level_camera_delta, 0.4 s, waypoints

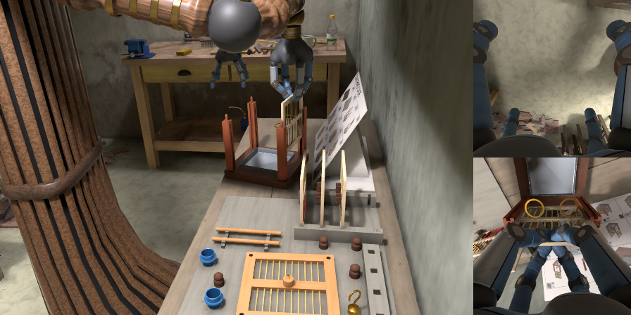R 147 396 1220, 1 100 -1, 96 -1 28, 6, tips 0 -13 176, 11 -3 177, -2 12 177, -12 2 177. L -72 568 2072, 0 100 0, 62 0 -79, 195, tips 0 110 179, 110 0 179, 0 -110 179, -110 0 179. Camera 673, -3 44 90, 100 7 0

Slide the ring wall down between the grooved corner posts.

R499560499500500500494t497527480i464522469m513460465r539479465 L500500500
